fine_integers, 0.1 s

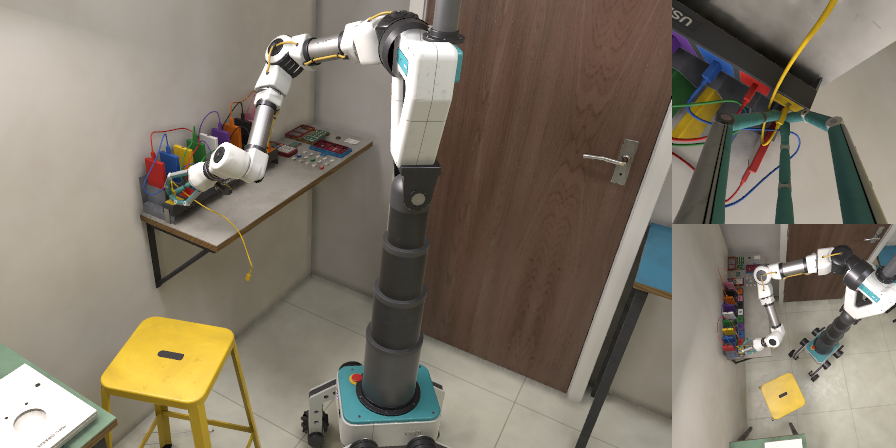R 638 -332 908, 65 -48 -60, 59 81 -1, 2, tips 0 -11 199, 4 4 198, -4 4 198. Base. Camera 324 1204 1737, -10 -85 -52, -100 9 4
63827,-33187,90812,6839,21274,-3573,249,0,-1123,19855,366,438,19818,-416,432,19761,0,0,0

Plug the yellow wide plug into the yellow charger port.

63817,-33171,90264,6842,21307,-3560,2309,0,1133,18964,-1869,-1135,18546,1792,-1057,18511,18,1,2
